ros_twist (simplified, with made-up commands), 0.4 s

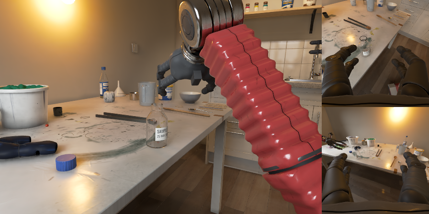R 494 -101 333, 40 91 -7, 92 -40 3, 126, tips 18 -74 147, 18 74 147, -18 74 147, -18 -74 147. L 352 508 212, 85 -18 -49, -18 -98 5, 93, tips 18 58 148, 18 -52 148, -18 -52 148, -18 52 148. Camera -158 709 260, 95 -26 -19, -27 -96 1

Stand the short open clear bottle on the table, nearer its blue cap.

right_twist: {linear: {x: 0.000, y: 0.000, z: 0.000}, angular: {x: 0.00, y: 0.00, z: 0.00}}
right_gripper: {position: 0.126}
right_thumb: {thumb_x: 0.000, thumb_y: 0.000, thumb_z: 0.000}
right_index: {index_x: 0.000, index_y: 0.000, index_z: 0.000}
right_middle: {middle_x: 0.000, middle_y: 0.000, middle_z: 0.000}
right_ring: {ring_x: 0.000, ring_y: 0.000, ring_z: 0.000}
left_twist: {linear: {x: 0.127, y: 0.029, z: -0.091}, angular: {x: 0.11, y: 0.66, z: 0.56}}
left_gripper: {position: 0.100}
left_thumb: {thumb_x: 0.000, thumb_y: 0.028, thumb_z: -0.004}
left_index: {index_x: 0.000, index_y: -0.064, index_z: -0.004}
left_middle: {middle_x: 0.000, middle_y: -0.064, middle_z: -0.004}
left_ring: {ring_x: 0.000, ring_y: 0.064, ring_z: -0.004}
